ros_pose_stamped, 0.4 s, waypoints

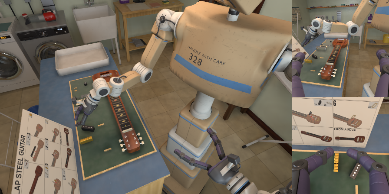R 572 -399 193, 61 -27 -74, -41 -91 0, 23, tips 0 -20 146, 0 19 146. L 381 129 372, -25 -97 -7, -97 25 0, 126, tips 0 75 146, 0 -74 147. Base. Camera 707 207 888, -51 -48 -71, -68 73 -1
right_pose: {position: {x: 0.5718, y: -0.3987, z: 0.1934}, orientation: {x: 0.912, y: -0.198, z: 0.351, w: 0.074}}
right_gripper: {position: 0.0229}
right_thumb: {thumb_x: 0.0000, thumb_y: -0.0202, thumb_z: 0.1457}
right_index: {index_x: 0.0000, index_y: 0.0193, index_z: 0.1463}
left_pose: {position: {x: 0.3810, y: 0.1291, z: 0.3718}, orientation: {x: 0.448, y: -0.578, z: 0.416, w: 0.541}}
left_gripper: {position: 0.1261}
left_thumb: {thumb_x: 0.0000, thumb_y: 0.0746, thumb_z: 0.1460}
left_index: {index_x: 0.0000, index_y: -0.0741, index_z: 0.1465}
base: {forward: 0.0000, left: 0.0000, turn_left: 0.000}

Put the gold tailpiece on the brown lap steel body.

right_pose: {position: {x: 0.5721, y: -0.3850, z: 0.1818}, orientation: {x: 0.909, y: -0.202, z: 0.356, w: 0.077}}
right_thumb: {thumb_x: 0.0000, thumb_y: -0.0195, thumb_z: 0.1458}
right_index: {index_x: 0.0000, index_y: 0.0190, index_z: 0.1462}
left_pose: {position: {x: 0.3810, y: 0.1294, z: 0.3719}, orientation: {x: 0.449, y: -0.578, z: 0.416, w: 0.541}}
